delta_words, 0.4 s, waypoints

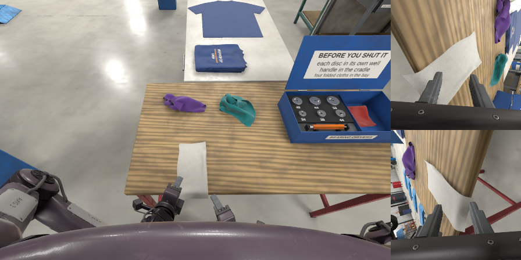R 73 690 140, -29 55 78, 25 83 -50, 44. L -67 671 200, 19 61 77, 30 -78 55, 44. Base. Head 0 56. Camera 749, 0 83 56, 100 0 0

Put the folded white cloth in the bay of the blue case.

R left 19 down 18 near 3 tipaway 11 cw 6 tipleft 11 L down 23 near 50 tipaway 13 ccw 4 tipright 16 B500500500
